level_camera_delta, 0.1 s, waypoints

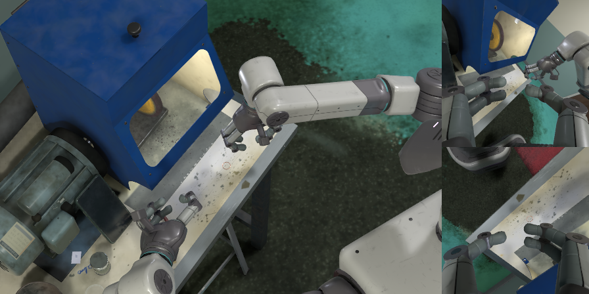R 24 1440 830, -9 99 -5, -95 -10 -30, 25, tips 0 -22 129, 12 20 131, -12 20 131. L -127 1300 625, 13 40 91, 85 -51 10, 27, tips 0 23 130, 12 -21 131, -12 -21 131. Camera 1541, -2 87 50, 100 3 0

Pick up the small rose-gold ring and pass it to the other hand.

R479526494504486494501t500500500i500501500m500501500 L501502503501501498501t500500500i500500501m500500501
